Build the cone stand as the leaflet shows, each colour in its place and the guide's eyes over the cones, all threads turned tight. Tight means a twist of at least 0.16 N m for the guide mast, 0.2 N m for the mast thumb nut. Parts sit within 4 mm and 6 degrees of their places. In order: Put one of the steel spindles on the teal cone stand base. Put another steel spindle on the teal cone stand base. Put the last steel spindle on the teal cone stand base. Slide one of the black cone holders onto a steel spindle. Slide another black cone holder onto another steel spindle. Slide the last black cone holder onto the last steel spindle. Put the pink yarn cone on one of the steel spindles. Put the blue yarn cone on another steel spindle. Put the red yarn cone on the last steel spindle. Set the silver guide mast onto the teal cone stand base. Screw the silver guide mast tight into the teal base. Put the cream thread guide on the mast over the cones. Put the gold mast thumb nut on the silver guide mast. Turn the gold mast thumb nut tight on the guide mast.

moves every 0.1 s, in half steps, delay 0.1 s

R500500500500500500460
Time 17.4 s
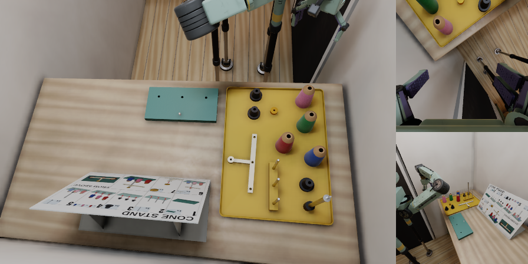C569 R568681395501599490423507563120e482643381

R491500492499498502460
R478502479496496502460
R461504458494494506460
R444506440490490508460
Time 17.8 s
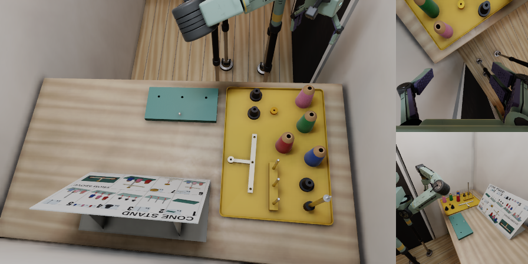C569 R565681392500599488421507561104e481644381

R433508430489488510460e449532512
R427508424488488511460e438514534
R424506422486488510460e436506544
R424506422486488510460e435500553
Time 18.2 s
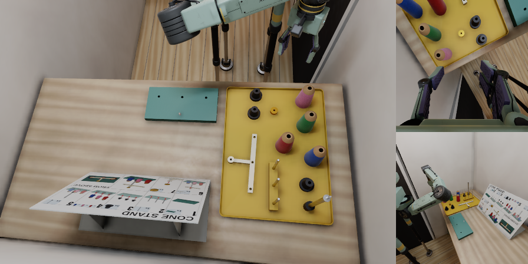C569 R550683376494598480416506554067e469650384

R424506422483486511466e440502552
R424506422481484511500e447516542
R423506419479482510500e446512551
R427508422479484510500e450506556
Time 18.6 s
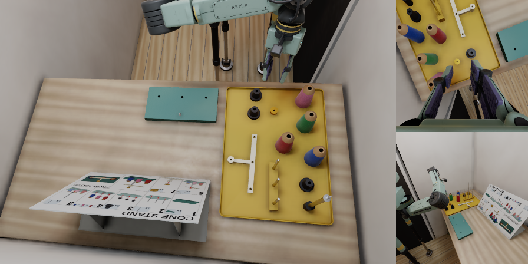C569 R534685359490594468410505543031e456653394

R426506423479484510500e455518547
R427506422480484509500e459534538
R425506421479484510500e461540534
R427506422479482510500e464542534
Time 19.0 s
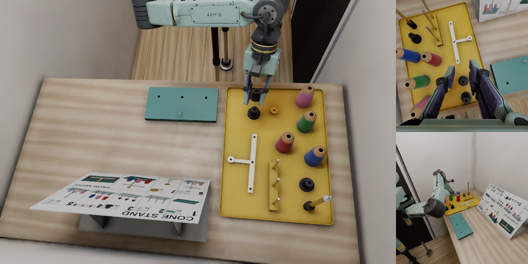C569 R516686340489587452405504530029e444659406

R427506422480482509500e467542533
R426506423481486507500
R426506423482488505500
R427506422482488505500
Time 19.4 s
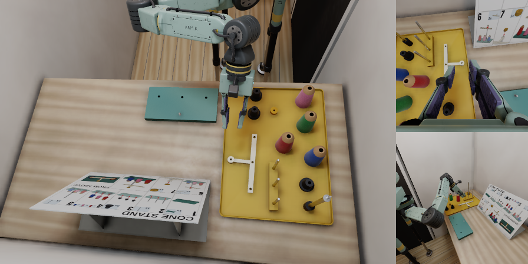C569 R500688323491580440402502518029e438669412

R427506422482488505500
R429506423483486504500e485540516
R439504436485488505500e489532514
R457502456488492504500e492520512
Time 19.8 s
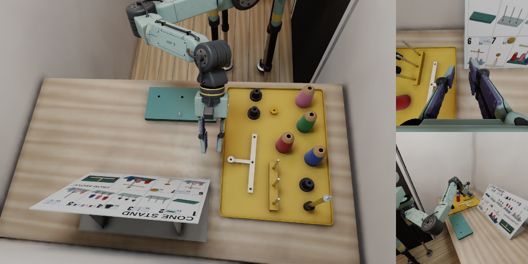C569 R486689309494573432400501510029e435676414

R477502473492496502500e497512505
R490500489e498506503
Re499502502
hold
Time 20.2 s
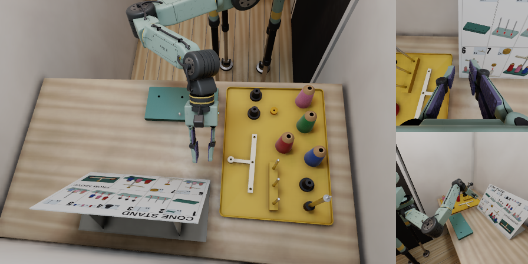C569 R481689304495570429400500507029e434679416

hold
B497498505
B488492518
B476483535
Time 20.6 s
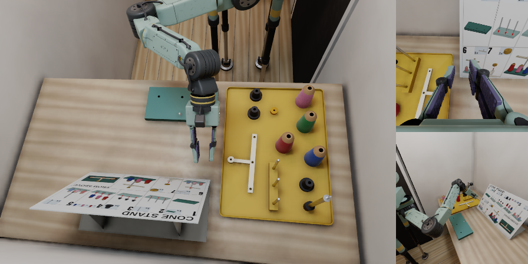C569 R485690305497570429400500505029e436679416

B467476549
B461471558
B458469563
B459469561
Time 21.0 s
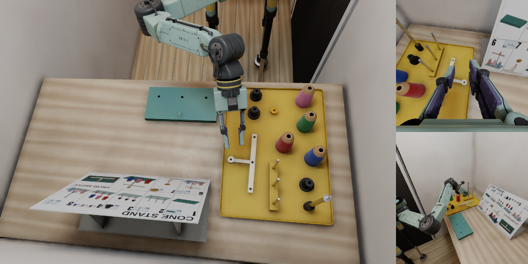C569 R507689316507570429400500491029e441679418

B464473554
B473480541
B483488526
hold
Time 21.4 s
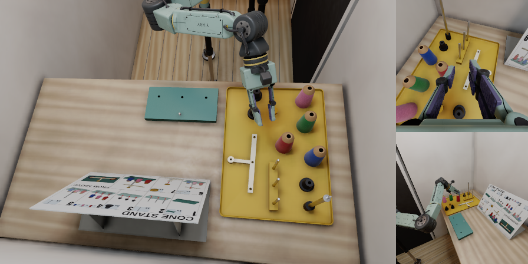C569 R527689331517570430403500476029e448679423

hold
hold
hold
hold
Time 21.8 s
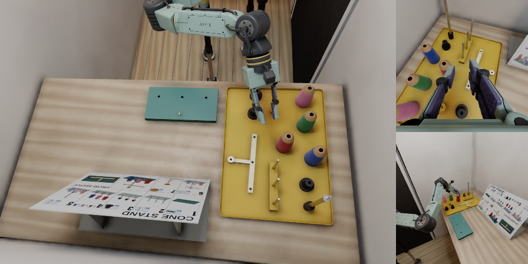C569 R528689331517570431403500475029e448679423

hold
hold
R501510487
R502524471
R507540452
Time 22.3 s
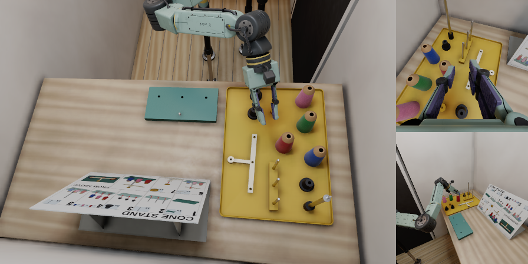C569 R528691330517570431403500476029e449680422

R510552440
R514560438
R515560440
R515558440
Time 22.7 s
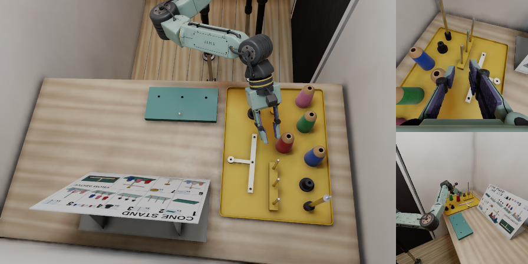C569 R530701319518570431403500475029e454685417

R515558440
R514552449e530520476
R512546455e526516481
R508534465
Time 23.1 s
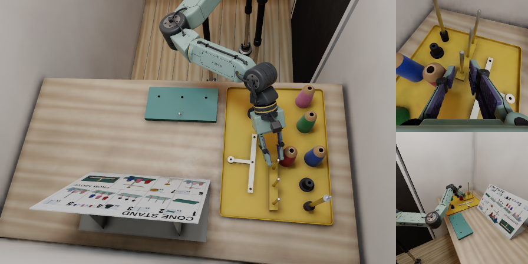C569 R534714305518570431403500475029e462691410

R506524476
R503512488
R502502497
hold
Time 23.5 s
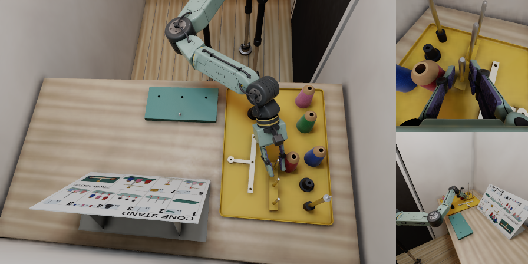C569 R535719301518570431403500475029e464693409

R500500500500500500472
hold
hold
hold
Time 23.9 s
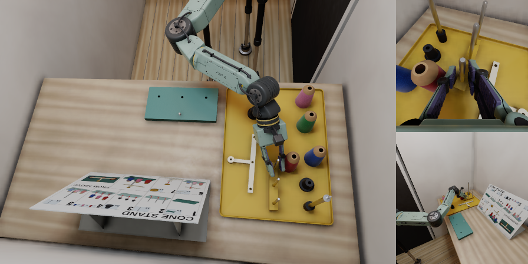C569 R535719301518570431403500475018e464693409

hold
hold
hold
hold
